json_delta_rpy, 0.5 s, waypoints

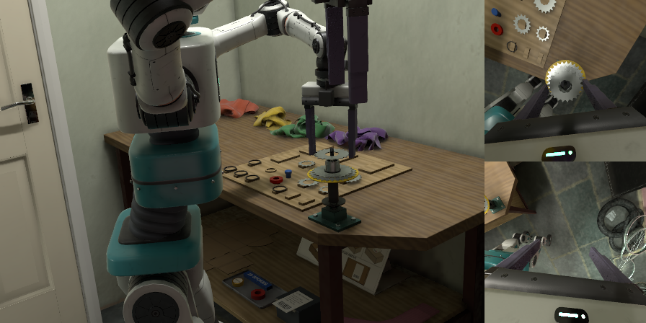R 333 -425 460, 0 0 -100, 0 -100 0, 128. L 410 92 189, -1 1 -100, 89 -46 -1, 88. Base. Camera 135 -1299 650, 4 95 -32, 99 -6 -8

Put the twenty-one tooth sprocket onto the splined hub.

{"right": {"position": {"x": -0.1, "y": -0.3, "z": 0.1}}, "left": {"position": {"x": -0.1, "y": -0.4, "z": -11.5}, "rotation": {"roll": -0.1, "pitch": -0.1, "yaw": -0.1}, "grip": 0.62}, "base": {"forward": -0.1, "left": 0.0, "turn_left": 0.0}}
